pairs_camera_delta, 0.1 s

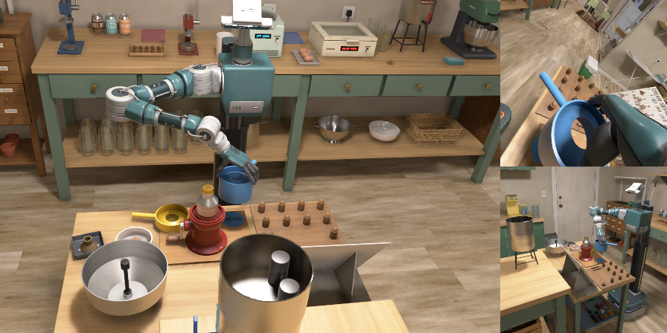R -48 38 1726, -7 83 55, 100 6 4, 96, tips 15 -21 118, 21 114 119, 4 113 122, -13 108 120, -28 105 102. Base. Camera 1209, 8 -83 -56

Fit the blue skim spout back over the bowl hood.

position x=+4 y=-42 z=-28 rotation rx=+0.2 ry=+0.0 rz=+0.0 thumb thumb_x=-2 thumb_y=+6 thumb_z=+2 index index_x=-1 index_y=-8 index_z=+3 middle middle_x=+0 middle_y=-5 middle_z=+1 ring ring_x=+1 ring_y=-3 ring_z=+1 little little_x=+0 little_y=+2 little_z=+0 | base forward=+0 left=+0 turn_left=+0.0
